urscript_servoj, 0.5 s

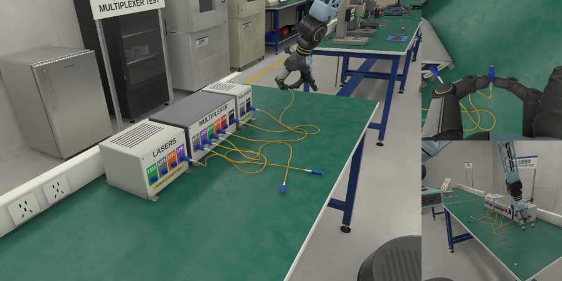R joints 51 49 23 112 88 -15 10, 654 -381 115, 31 -20 -93, -75 -66 -11, 6, tips 0 -16 157, 30 124 158, 0 13 159, -30 123 159. Torso joints 610. Camera 515 1005 585, 31 -83 -46, -95 -32 -7
servoj([0.8954, 0.8583, 0.4083, 1.9469, 1.5375, -0.2659, 0.1728])
rq_move(246)
set_thumb([0.000, -0.016, 0.157])
set_index([0.030, 0.124, 0.158])
set_middle([0.000, 0.013, 0.159])
set_ring([-0.030, 0.123, 0.159])
set_torso([0.610])

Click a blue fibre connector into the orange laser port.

servoj([0.7723, 0.8503, 0.4940, 2.0500, 1.2950, -0.3251, 0.4561])
rq_move(255)
set_thumb([0.000, 0.004, 0.143])
set_index([0.030, 0.126, 0.155])
set_middle([0.000, -0.019, 0.134])
set_ring([-0.030, 0.126, 0.155])
